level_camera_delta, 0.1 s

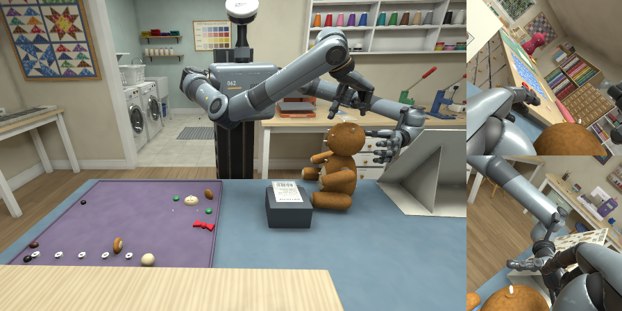R 353 178 683, 2 100 0, 99 -2 16, 69, tips 17 -12 122, 29 103 124, 6 44 75, -13 40 67. L 415 260 676, -99 1 11, 11 0 99, 96, tips 17 31 113, 31 -123 113, 6 -124 114, -20 -124 110. Base. Camera 469, -1 42 91, 100 2 0

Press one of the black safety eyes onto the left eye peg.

R467491488500512500482t499510502i499485498m500500500r500500499 L484493495502505499500t500499501i500502501m500502501r500502501 B500500500
